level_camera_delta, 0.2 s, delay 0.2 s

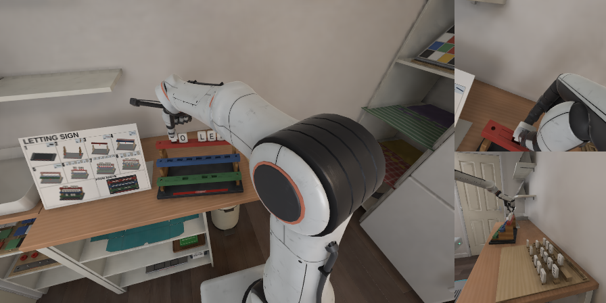R -231 434 618, -22 97 10, -9 -12 99, 0, tips 21 52 177, 23 81 178, 9 63 91, -15 60 82, -31 59 74. Base. Camera 677, 0 66 75, 100 0 0

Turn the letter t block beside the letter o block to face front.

R498504501497504500501t501508498i501494498m500499500r500500500l501500500 B500500500
